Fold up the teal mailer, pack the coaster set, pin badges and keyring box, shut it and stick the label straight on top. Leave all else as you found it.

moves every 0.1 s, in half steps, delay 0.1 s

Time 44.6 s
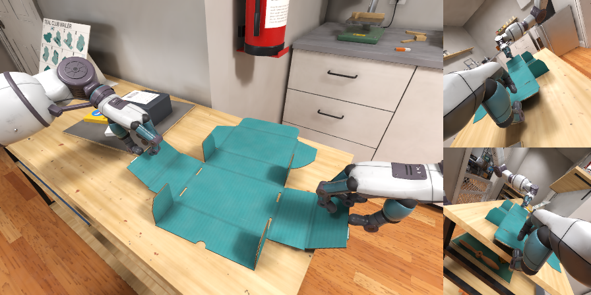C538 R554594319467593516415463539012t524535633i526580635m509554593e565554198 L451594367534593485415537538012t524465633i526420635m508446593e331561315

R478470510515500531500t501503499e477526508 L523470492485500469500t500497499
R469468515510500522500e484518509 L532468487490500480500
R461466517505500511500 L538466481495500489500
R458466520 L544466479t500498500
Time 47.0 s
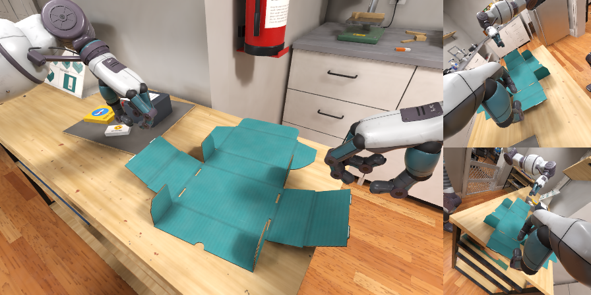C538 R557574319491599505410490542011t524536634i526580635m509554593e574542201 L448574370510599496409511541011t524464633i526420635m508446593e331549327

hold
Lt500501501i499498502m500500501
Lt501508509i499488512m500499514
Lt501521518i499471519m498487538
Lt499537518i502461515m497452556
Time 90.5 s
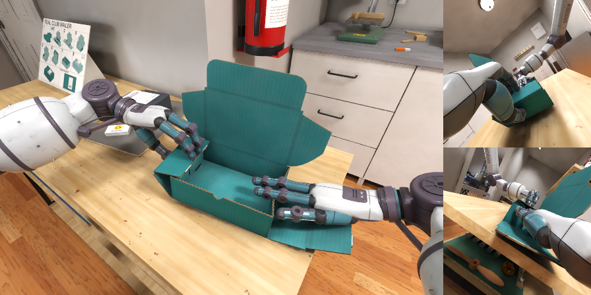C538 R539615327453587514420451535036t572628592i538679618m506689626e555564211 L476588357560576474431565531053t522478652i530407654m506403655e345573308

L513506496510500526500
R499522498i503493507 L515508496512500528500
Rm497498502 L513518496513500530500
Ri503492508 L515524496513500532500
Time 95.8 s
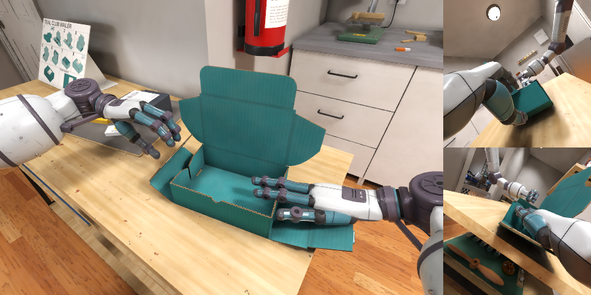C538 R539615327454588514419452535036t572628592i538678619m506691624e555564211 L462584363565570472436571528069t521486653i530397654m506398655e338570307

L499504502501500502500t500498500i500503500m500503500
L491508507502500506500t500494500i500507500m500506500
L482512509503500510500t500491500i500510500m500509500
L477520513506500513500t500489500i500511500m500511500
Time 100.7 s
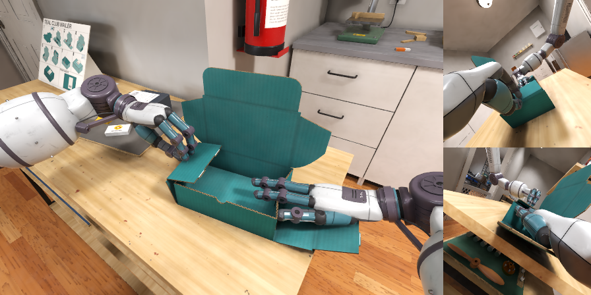C538 R539615327454588513419452535034t573628591i538676621m507690625e555564211 L475586357558577474429564531002t522452652i530431653m506428654e344571310

L517502495504500505500t500499500m500501500
L517502495505500509500t500498500i500501500m500501500
Ri502496504 L513506496503500512500e497486518
Rm496495506 L510510497503500512500t500499500m500501500
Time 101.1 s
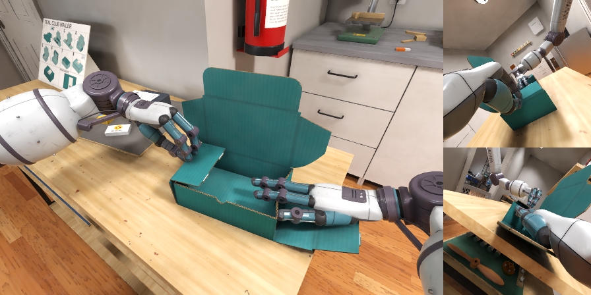C538 R539615327454588513419452534035t573628592i538676621m507690625e555564211 L478586356555580476427560533000t522451652i530432653m506429654e345570312

Ri502498503 L506516500502500508500t500505501i500497501m500500501
Rm496495505 L504522501t499507502
Rm496495505 L504526501t499507502
Ri501497504m497495505 L502526501t500505501
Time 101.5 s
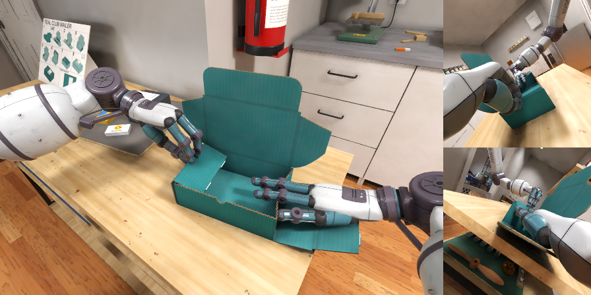C538 R539615327454588514419452534035t573628592i538677620m506690625e555564211 L479587356551583478424555534004t521453653i530430654m506428654e345568314

Rm497495505 L502524501
Ri502496505
Ri502496504 Lt501499500i500503500m500503499
Rm498497503 Lt501495499i500504499
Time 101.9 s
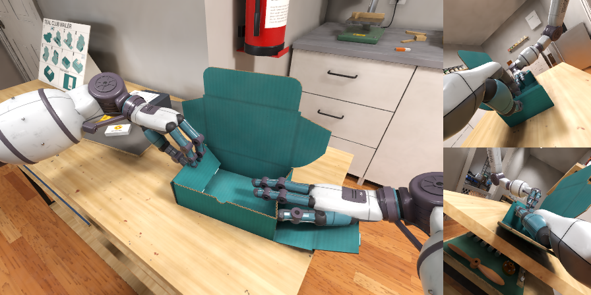C538 R539615326453588513419452535035t572628592i537679617m506687628e555564211 L479590355551583478424556534012t521459654i530427655m506427655e345569314

Rt498501500i502495505m498498503 Lt501491498i500506498m500504498
Ri502495506 Lt501487497i500509497m500505498
Rt499501500m498497504 L499510502t501488497i500508497
Li500509497m500506498
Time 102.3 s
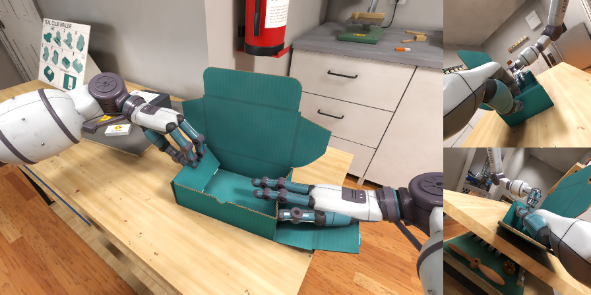C538 R539616326454588513419452534035t572628592i537678619m506690625e555564211 L479590355551583478424555534010t521457654i530427655m506426655e345569314

Rt500500499 Lt501490497i500508497
Rt496502500 Lt501491497m501505498
Ri502495506
Rt491503500 Lm501506498
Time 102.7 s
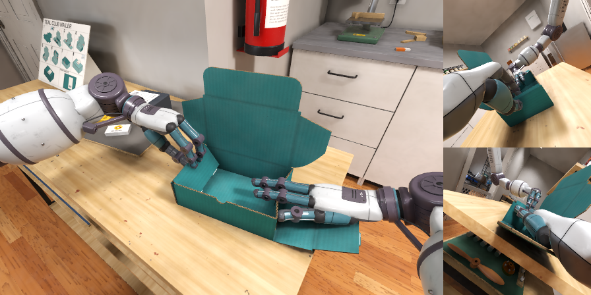C538 R539615327454588513419452535036t574627591i537678619m506690625e555564211 L479590355551583478424555534009t521456653i530426655m505426655e345569314

Rt492503500i502494506 L502508501501500504500t501495499i500505499m500503499
Rt498500500 L506506498503500510500t500499500i500501500m499500500
Rt502499500 L510506497506498515500t500501500i500499500
Rt502499500i503495505 L512512497508500521500m500499500
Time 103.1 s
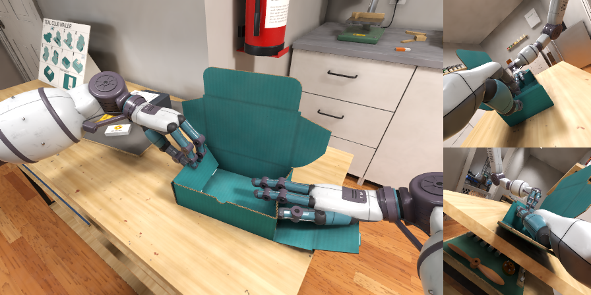C538 R539615326453587513419452534033t570629592i537676620m506689626e555564211 L479590355548585479422553535010t521457654i530426655m506426655e345568315

Rt500499500i503496505m497496505 L512518499509500524500t500501500i500499500m500499500
Ri502497504 L510524499511500526500i500499500m500499500
Rt499500500 L508526498511500524500t500501500i500498500m500498500
Rt501500500 L506526498508500521500t500501499i500498499m500498499
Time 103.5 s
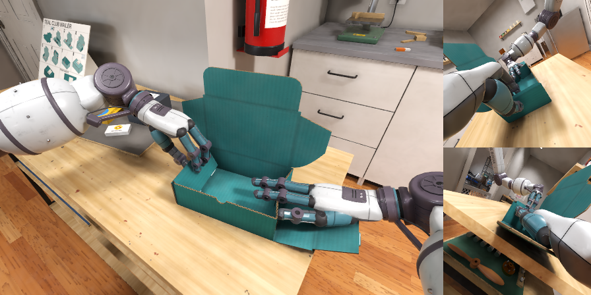C538 R539615327453587513419452534035t571628592i538677620m507690625e555564211 L481593355534593485415537537016t521460654i530423655m505423656e347565320

L504524501506500515500
L503524503505500509500
L503518503t501500500i499501499m501501499
Rt501500500m496494506 Lt501495499i499504499m501503499
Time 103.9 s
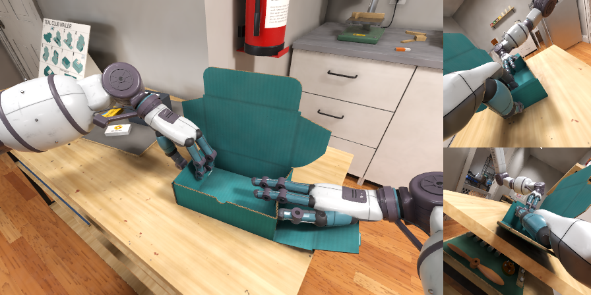C538 R539615327453587513419452534035t571628592i538677620m507690625e555564211 L481598354523597490412526539020t521460653i531420655m505420655e349563323

Lt502489497i499508498m500505498
Ri502496504 L501502502t502483495i500512497m500507498
Rt500501500m497496505 Lt502483495i500511497m500506498
Lt501486496i500508498
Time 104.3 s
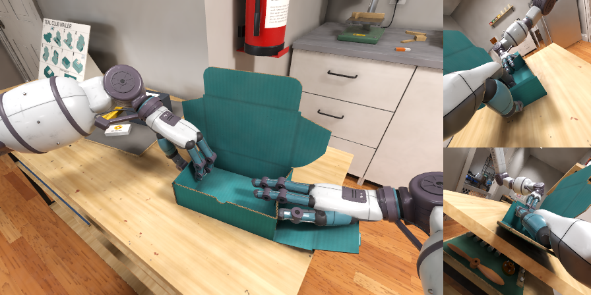C538 R539615327453587513419452534034t571628592i538677620m506688627e555564211 L481599355523597490412525539011t522456652i530425654m506424653e349563322

Rt502499500m496496505 Lt501490497i500505498m500502499
Ri501497504m496495505 Lt501493498i500503499m500501500
Rt503499500 L505500505t500497499i500501499m500499500
Ri501497504 L510500512t500499500i500499500m500499501
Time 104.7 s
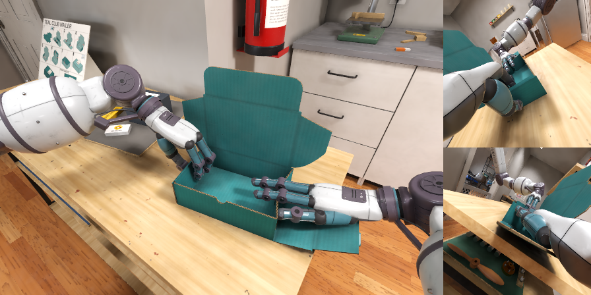C538 R539615327453588513419452534034t571628592i538677620m506689626e555564211 L481599355523597490411525539009t521455652i530426653m506425653e349563322

Rm497496505 L512498520t500501500m500499500
L513498523
Rt502499500m497496504 L510500520m500501500
Rm497496504 L505502511t500497500
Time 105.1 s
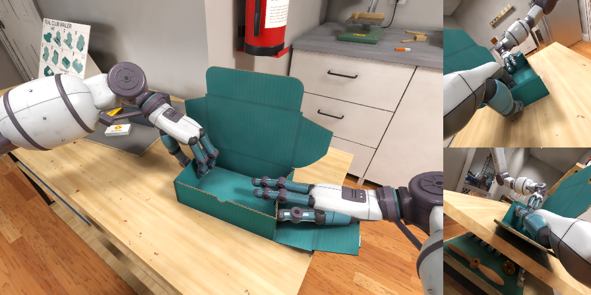C538 R539615327454588513419452535035t574628592i538678619m506689626e555564211 L483598358523597490412525539013t522457652i530424654m506423654e351563324

Rt501500500m498497504 Lt500494499i500503500m500502500
Rt499500500i501495506m498497504 Lm500502499
Rm498497504 Lt499496499
Rt501500500 Lt499497499m500502499
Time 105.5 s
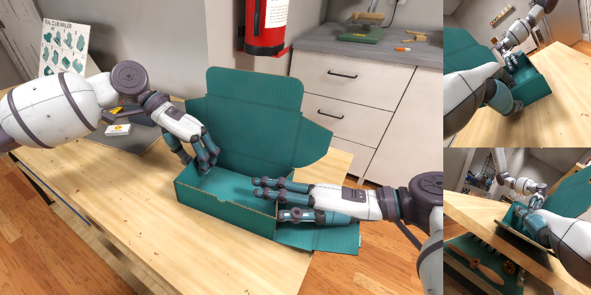C538 R539615327454588513419452535036t575627592i538678619m506690625e555564211 L483598359523597490412525539012t522456653i530425654m506424654e352563324

Rt498501500i501495505 Lt500490497i499506498m500504499
Rm498496505 L501502504t501481494i499512496m501507498
Rt497501500i502495505 L499502504t502476491i499515495m501508497
Rt496501501 L499500504
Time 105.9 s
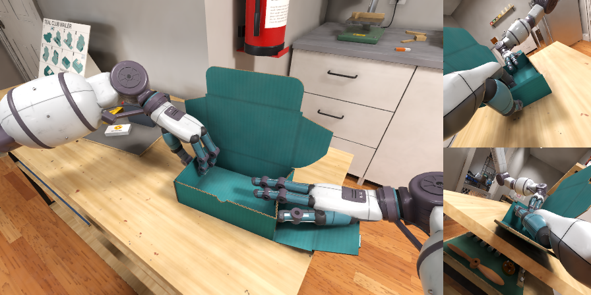C538 R539615327454588513419452535036t575627591i537677620m506691625e555564211 L483598359523597490412525539008t522454652i530427654m506425654e352563324

Rt495501501i502496504m499495506 L499500502i500514495m500508497
hold
Rt496501500 L502504501503500510500i500515495
Rt497502500i502498503m498494506 L504506501507500519500
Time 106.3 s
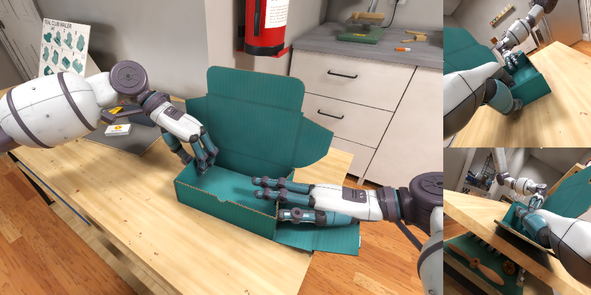C538 R540615327454588514419452534035t572628592i537675621m506691624e555564211 L483598359523597490412525539005t522452652i530428654m506426654e352562324

Rt496502500 L506508500511500524500
Rt497502500i502498503m498494506 L506512500511498526500
Rt499501500m498495505 L504514501508498521500
Rm498497504
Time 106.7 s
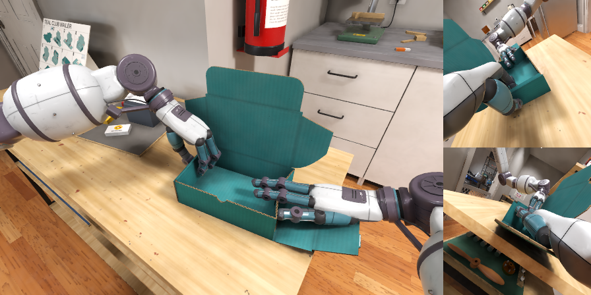C538 R539616327454588513419452535034t571629592i537678618m506688627e555564211 L483599359508600497409509540004t522452652i530429654m506427653e356559329

Rt500500499i502495506
hold
hold
R500514500
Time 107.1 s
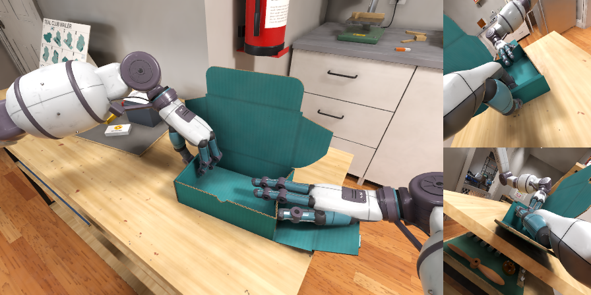C538 R539615327454588513419452535035t571628592i537678618m506689626e555564211 L483599359505600498408505540004t522452652i530429654m506427653e357558330

R499506498t498501500i502494506
R496490499496500493500
R492474500498500492500i502495505
R479448500498502486500t500501500m499499501
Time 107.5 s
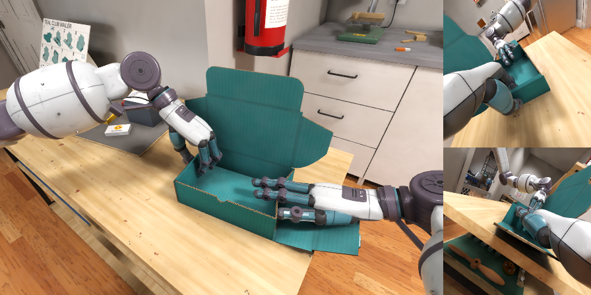C538 R539614326454588512419453535032t571628592i538674622m505687629e556563210 L483599359504600498408505540004t522452652i530429654m506427653e357558330

R466422497498504480500t501500500i500502498m501503497
R455406494499506475500t502500500i499504495m502504496
R448400494501506473500i498505495m502503496
R445398495503506472500t501500500e537460475
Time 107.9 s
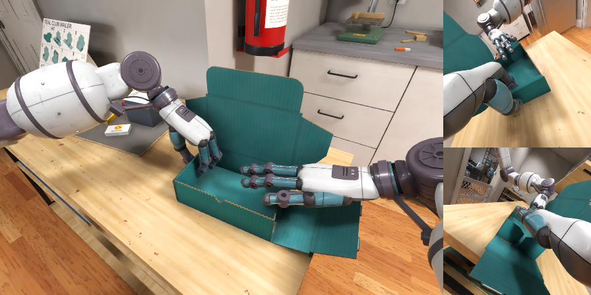C538 R533600326467594513414465538032t572628592i539674622m505688628e560559204 L483599359504600498408505540004t522452652i530429653m506427653e357558330

R443396495503506472500
R453412495502506477500m500501499
R463432496501504483500t499500500
R479462498500502492500
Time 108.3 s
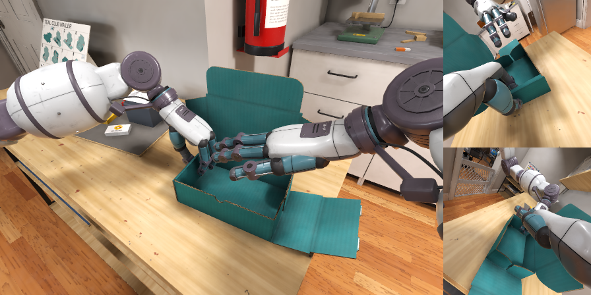C538 R523579325488598515411483542035t573628592i537678619m506689626e568551201 L483599359504600498408505540004t522452652i530429654m506427653e357558330

hold
hold
hold
R501502502
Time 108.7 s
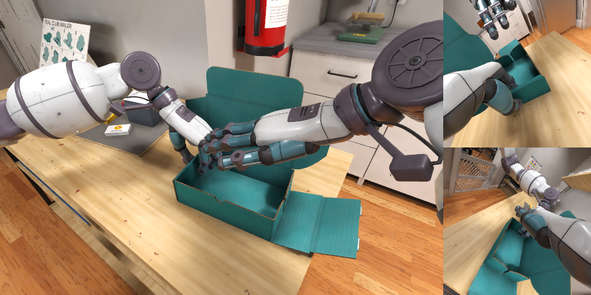C538 R521574324492599515411486543035t572628592i537678619m506690625e569550202 L483599359504600498408505540004t522452652i530429653m506427653e357558330

Rt501500500i500499501
Rt516486508i498492509m500495505
Rt527454529i496482518m500479517
Rt512419550i494465528m499465522
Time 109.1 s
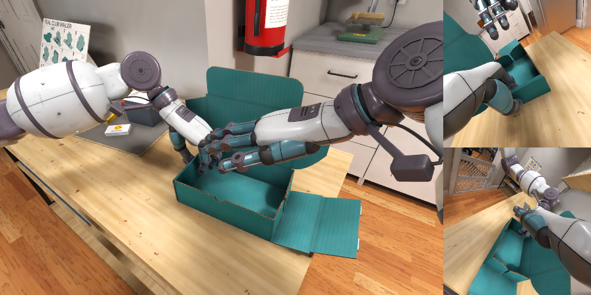C538 R521574324492599515411486542038t581621596i536673624m506687629e569550202 L483599359504600498408505540004t522452652i530429653m506427653e357558330

Rt466394554i495465524m499458520
Rt426402535m500468513
Rt435435512i498485507m500477507
Rt469470498m500487502
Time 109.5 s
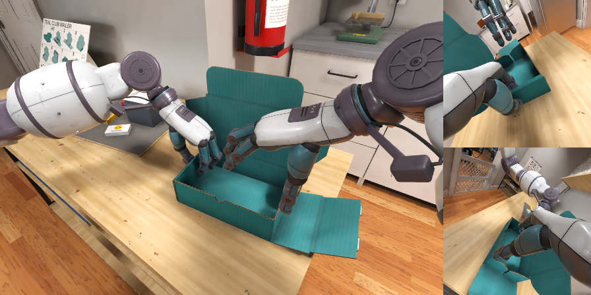C538 R521574324492598515410486542112t545506656i531636651m506641653e569550202 L483599359504600498408505540004t522452652i530429653m506427653e357558330

Rt487488497
R497502503t494502500i500493502m500495500
R488502508499500498500t494507500i500490501m500493500
R474502511t498511501i500488501m500491501
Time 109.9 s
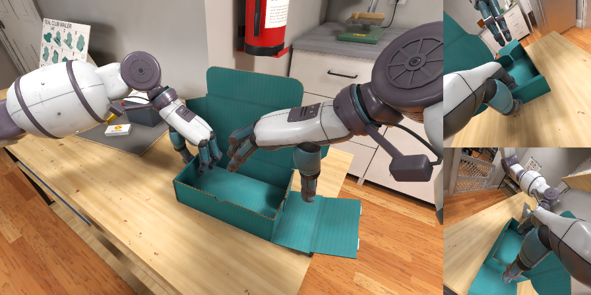C538 R520574324492599515411486543118t523490653i530627654m506629654e569550202 L483599359504600498408505540004t522452652i530429653m506427653e357558330

R461504517501500496500t499511500i500490500m500489500
R452506522501502496500t500511500i500490500m500489500
R449504525501502496500t500511500i500490500m500489500
R446504524501500496500t500511500i500489500m500489500
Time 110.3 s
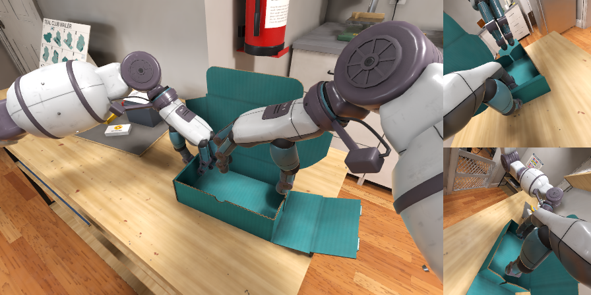C538 R512575328495599515410489543089t522504653i530612655m506616654e567552207 L483599359504600498408505540004t522452652i530429653m506427653e357558330

R448506523502500493500t500511500i500489500m500489500
R446506524t500510500i500489500m500489500
R448504523501502496500t500509500i500489500m500489500
R448504523501502496500t500509500i500489500m500489500 Lt501479492
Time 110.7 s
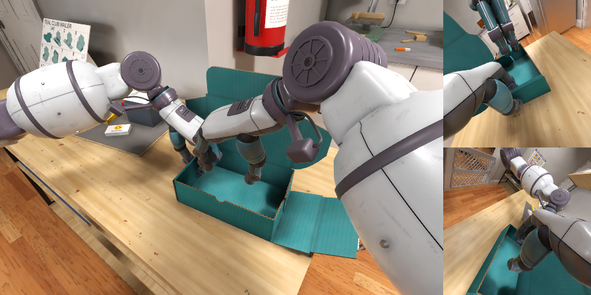C538 R501576333499599516410492543063t522517653i530598655m506602655e563555214 L483599359504600498408505540004t522452652i530429653m506427653e357558330

R448506523501502496500t500509500i500489500m500489500
R450506522501500496500t500509500i500489500m500489500
R454508521501500496500t500509500i500494500m500489500
R460510520t500509500i500494500m500495500
